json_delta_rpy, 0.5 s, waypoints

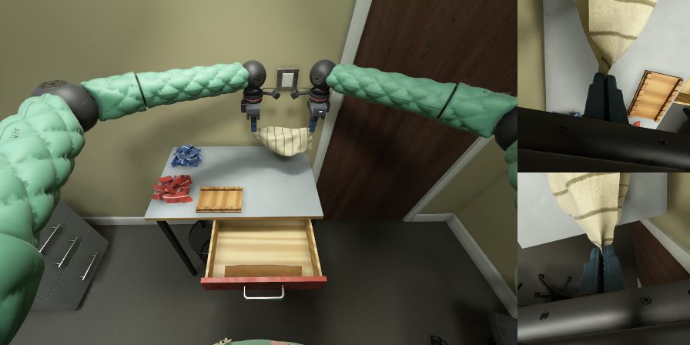R 859 -213 1024, 0 0 -100, 100 0 0, 3. L 864 18 1021, 1 0 -100, -100 1 -1, 2. Base. Head 0 46. Camera 148 -2 1516, 69 0 -73, 0 -100 0

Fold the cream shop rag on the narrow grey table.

{"right": {"position": {"x": -0.2, "y": 2.7, "z": 42.8}, "rotation": {"roll": 0.0, "pitch": 0.1, "yaw": 0.0}, "grip": 0.02}, "left": {"position": {"x": -6.0, "y": 7.8, "z": 42.0}, "rotation": {"roll": 0.1, "pitch": 0.1, "yaw": 0.1}}}
